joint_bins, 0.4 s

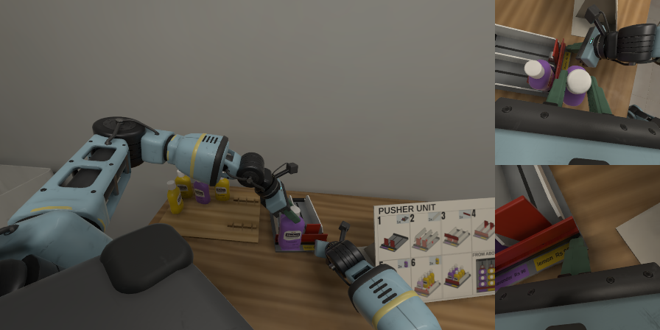R joints 72 -7 -79 48 -151 42 42, 621 114 828, 60 32 -73, 46 -89 -1, 0. L joints 119 60 -116 114 -93 35 6, 506 210 1023, 42 -48 -77, -75 -66 0, 31. Torso joints 487. Base. Head 41 31. Camera 119 59 1434, 64 57 -52, 66 -75 0

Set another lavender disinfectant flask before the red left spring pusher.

128 128 128 128 128 128 128 0 125 116 133 111 138 129 121 0 128 128 128 128 128 128
